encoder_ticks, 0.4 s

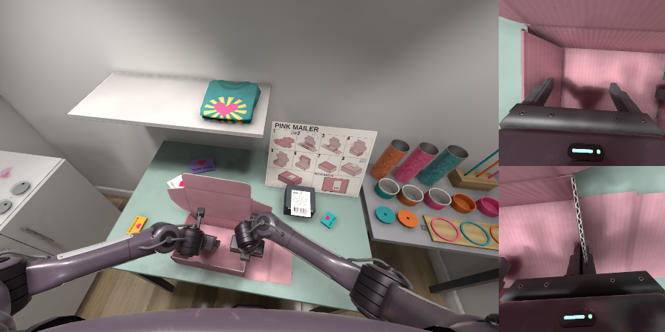R joints 22 9 -61 68 -50 -62 114, 361 14 15, 5 0 -100, -17 -99 -1, 3. L joints 26 47 -75 98 -26 -52 89, 395 177 54, 35 3 -94, -17 -98 -10, 100. Torso joints 930. Base. Camera 125 2 835, 62 1 -78, 2 -100 0
2300,2148,1356,2827,1484,1345,3350,3,2339,2581,1193,3163,1752,1458,3057,100,930,0,0,2048

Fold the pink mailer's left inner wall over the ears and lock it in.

2304,2152,1332,2809,1521,1369,3335,0,2381,2592,1030,3113,2045,1469,2912,92,928,0,0,2048
